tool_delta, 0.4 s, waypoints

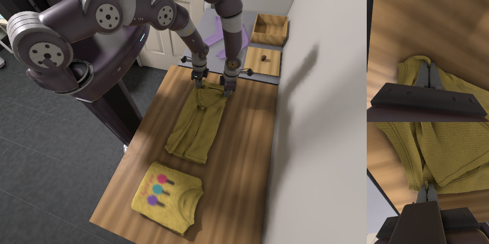R 34 711 626, -1 100 0, -38 0 -92, 8. L 176 711 554, 1 100 0, -7 0 -100, 7. Base. Camera 728, -6 87 48, 100 7 0

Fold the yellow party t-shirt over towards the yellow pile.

R500510485516499498501 L498508483500500502501 B500500500
